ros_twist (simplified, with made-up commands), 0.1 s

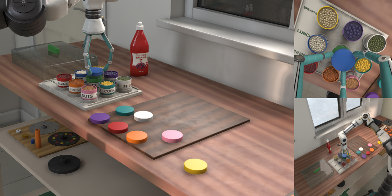R 470 -421 1031, -1 0 -100, -88 -47 1, 61, tips 0 -36 199, 32 18 199, -33 20 200. Base. Camera -1261 -307 1603, 91 -17 -37, -18 -98 2

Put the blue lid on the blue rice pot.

twist: {linear: {x: 0.145, y: 0.116, z: -0.003}, angular: {x: -0.02, y: -0.01, z: 0.05}}
gripper: {position: 0.046}
thumb: {thumb_x: 0.000, thumb_y: 0.000, thumb_z: 0.000}
index: {index_x: 0.000, index_y: 0.000, index_z: 0.000}
middle: {middle_x: 0.000, middle_y: 0.000, middle_z: 0.000}
cmd_vel: {linear: {x: 0.000, y: 0.000}, angular: {z: 0.00}}
